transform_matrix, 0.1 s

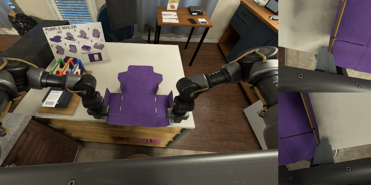R 368 -221 14, 0 0 -100, -11 -99 0, 0. L 414 198 14, 0 0 -100, -11 -99 0, 0. Base. Camera 123 -5 679, 57 -3 -82, -6 -100 0
right matrix: 0.994 -0.111 -0.003 0.368 -0.111 -0.994 0.002 -0.221 -0.003 -0.002 -1.000 0.014; gripper: 0.000
left matrix: 0.993 -0.114 0.000 0.414 -0.114 -0.993 0.001 0.198 0.000 -0.001 -1.000 0.014; gripper: 0.000
base: 0.000 0.000 0.000

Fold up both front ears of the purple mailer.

right matrix: 0.994 -0.111 0.000 0.368 -0.111 -0.994 0.003 -0.217 0.000 -0.003 -1.000 0.011
left matrix: 0.993 -0.114 0.002 0.413 -0.114 -0.993 0.000 0.194 0.002 0.000 -1.000 0.010
